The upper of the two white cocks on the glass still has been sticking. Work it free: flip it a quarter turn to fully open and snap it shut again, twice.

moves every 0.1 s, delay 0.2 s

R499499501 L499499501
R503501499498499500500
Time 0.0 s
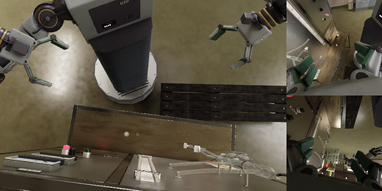C578 R431657306577558474537492593112e337710313 L563672322437566460454510588112e609703418

R509504496496498501500
R517508491493497501500
R525512486489495501500 L500499502
R533516481485493502500
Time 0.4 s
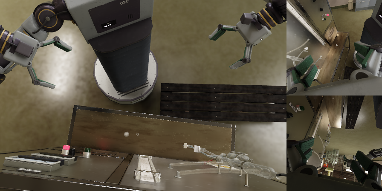C578 R434658304577558473535497594112e337710313 L563672321437566460454510588112e609703418

R540520477481491502460
R544521475480491501460
R545522474479490500460
R544522475478490500460
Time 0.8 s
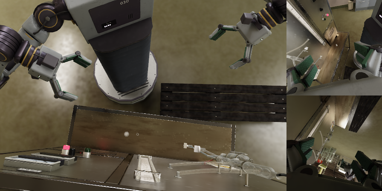C578 R449666294579553469524520595109e340713310 L563672322437566460454510588112e609703418

R544523475478491499460
R543522476478492499476
R544523476477492499500
R544523476476492499500 L499498501
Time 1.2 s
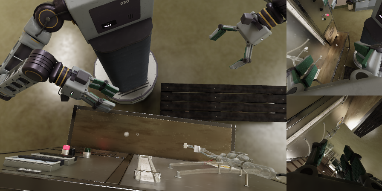C578 R469677282583543465510549586044e348720306 L563672322437566460454510588112e609703418

R543524476477492498500e526527495
R543523475477493498500
R544524475476493498500
R544523476476493498500
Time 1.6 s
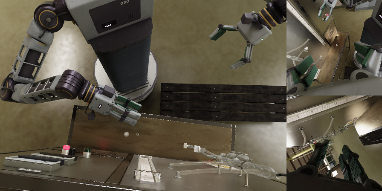C578 R489688270588530463502576565042e358730302 L563672322437566460454510588112e609703418

R543524476476494498500
R542524477476494498500
R540523478477495498500
R536520480479496498500
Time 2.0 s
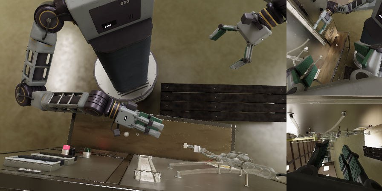C578 R509698259592515465498594535042e370738300 L563672322437566460454510588112e609703418

R529516484483498499500
R520512488487499499500
R513507493491499499500
R507503496495499499500
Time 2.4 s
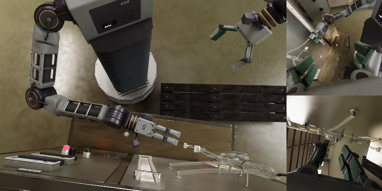C578 R524707250594503467499600507042e380741298 L563672322437566460454510588112e609703418

hold
hold
hold
hold
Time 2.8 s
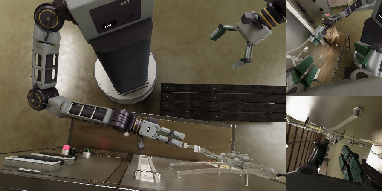C578 R527709248595500468500600500042e383741297 L563672322437566460454510588112e609703418

hold
R497498501
R497497501
hold
R498498501
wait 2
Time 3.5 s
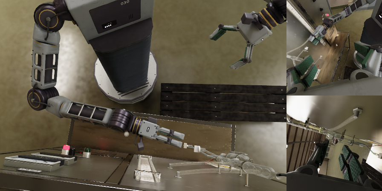C578 R527708248595500468500600500042e383741297 L563672322437566460454510588112e609703418

R503499498
R508499494500498500500
R513499491500497500500
R517499488500497500500
R520499489499497500500
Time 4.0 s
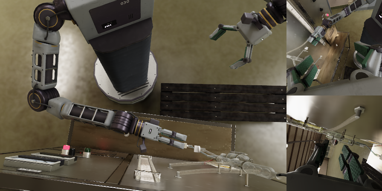C578 R530708246595500470500600500042e384739296 L563672322437566460454510588112e609703418

R519498491499497500500
R514498495
R509498497500499501460
R505499500500500500460
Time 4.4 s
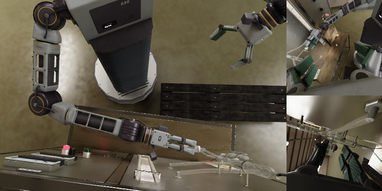C578 R539709241597500474500600500042e390730290 L563672321437566460454510588112e609703418

R501497501500500500461
R499499502
hold
hold
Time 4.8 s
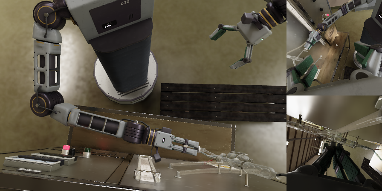C578 R542708240597500475500600500006e393728289 L563672322437566460454510588112e609703418

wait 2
R498499501479500505500
R498499501457500511500
R498499501450500514500
R498499501450500514500
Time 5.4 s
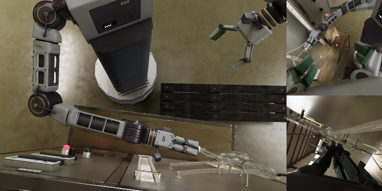C578 R542708240597499475495597478006e393725288 L563672322437566460454510588112e609703418

R497499501449500514500
R497499501448500515500
R497499501449500515500
R497499501453501514500
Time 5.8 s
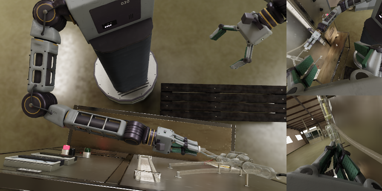C578 R542708240597498475479553418007e391717286 L563672322437566460454510588112e609703418

R497499502470501509500
R497499502493501503500
R497499502520501497500
R497499502541501491500
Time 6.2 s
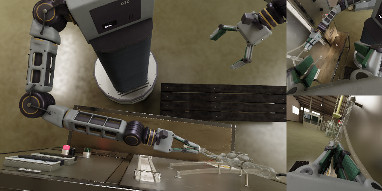C578 R542708240597499475475501403007e390713285 L563672322437566460454510588112e609703418

R497499501551501487500
R497499501553501485500
R497499501554501485500
R498499501554502486500
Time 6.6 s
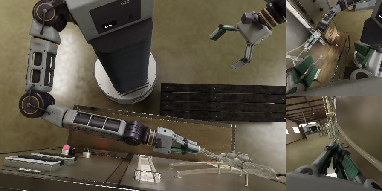C578 R542708240597501475479557420007e390713285 L563672322437566460454510588112e609703418

R498499501554502486500e510534509
R498499501550501487500
R498499501531501492500
R498499501508501498500
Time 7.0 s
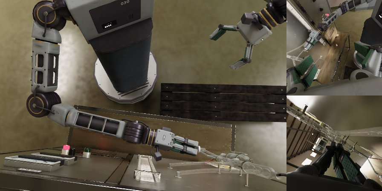C578 R541708240597500475496599485006e392723287 L563672322437566460454510588112e609703418

R499499501481501504500
R498499501460500510500
R498499501450500513500
R498499501448500514500
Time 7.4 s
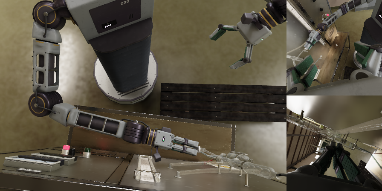C578 R541708240597499475496598481006e393726288 L563672322437566460454510588112e609703418

R498499501448500515500
R498499501448500515500
R498499501448500515500
R498499501452501514500
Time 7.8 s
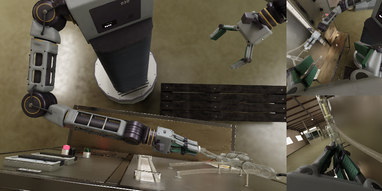C578 R542708240597499475479554419007e391717286 L563672322437566460454510588112e609703418

R497499501471501509500
R497499501493501504500
R498499501520501497500
R498499501541501491500
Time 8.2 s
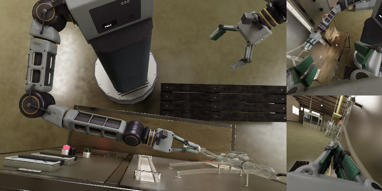C578 R542708240597499475475501403007e390713285 L563672322437566460454510588112e609703418

R498499501552501487500
R498499501553501485500
R498499501553501485500
R498499501553502486500
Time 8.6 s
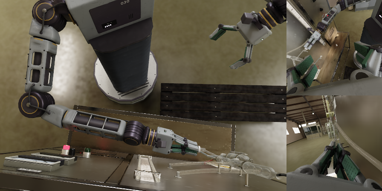C578 R542708240597501475479557421007e390712285 L563672322437566460454510588112e609703418

R499499501553502486500
R499499501551501486500
R499499501531501491500
R499499501512501497500
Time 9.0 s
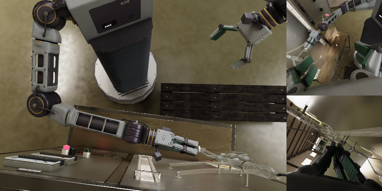C578 R541708240597500475496599484006e392724288 L563672322437566460454510588112e609703418

hold
hold
R499499501503500499514
hold
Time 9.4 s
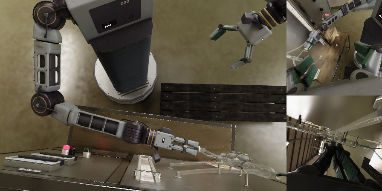C578 R541708240597500475500600501006e393729289 L563672322437566460454510588112e609703418

hold
hold
R496497503500501500540
R491497504500501500540
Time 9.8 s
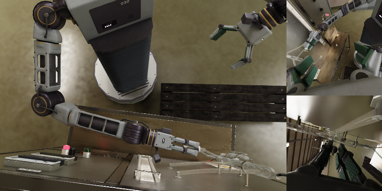C578 R542709240597500475501600503020e394729289 L563672322437566460454510588112e609703418

R485498507500501500540
R480498511499501499540
R477498519499502499540
R476498527499503500531
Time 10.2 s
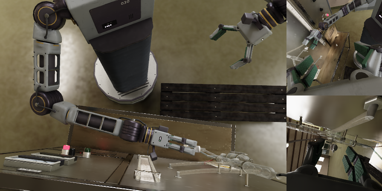C578 R537709242596501473500600503073e391731291 L563672322437566460454510588112e609703418

R478497533499504500500
R482497537499505500500e494531521
R487497534498505500500e499527519
R492497525
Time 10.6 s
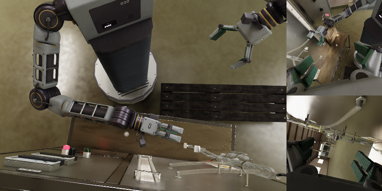C578 R528709254595501469500600502112e384742298 L563672322437566460454510588112e609703418

R496497515500502499500
R498498507
R499499502500500500500
hold
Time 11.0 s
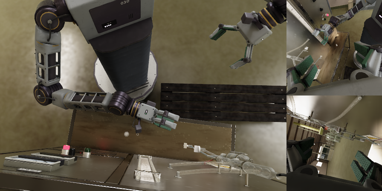C578 R525708263593500464500600500112e384752305 L563672322437566460454510588112e609703418

R498498501
hold
hold
R498499502
R499499502
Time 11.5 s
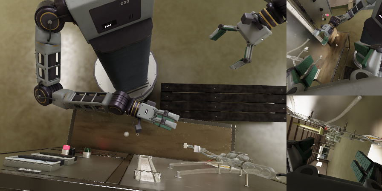C578 R525708263593500464500600500112e384752305 L563672322437566460454510588112e609703418

hold
hold
hold
hold
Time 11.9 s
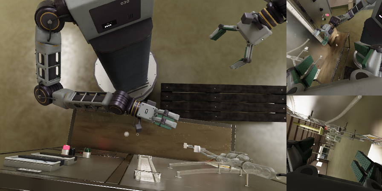C578 R525709264593500464500600500112e384752305 L563672322437566460454510588112e609703418

hold
hold
hold
hold
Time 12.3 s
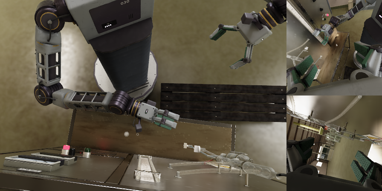C578 R525708264593500464500600500112e384752305 L563672322437566460454510588112e609703418

hold
hold
hold
hold
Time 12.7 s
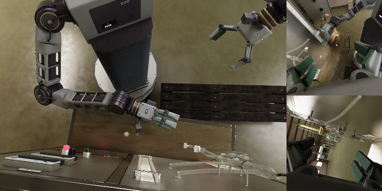C578 R525708264593500464500600500112e384752305 L563672322437566460454510588112e609703418

done
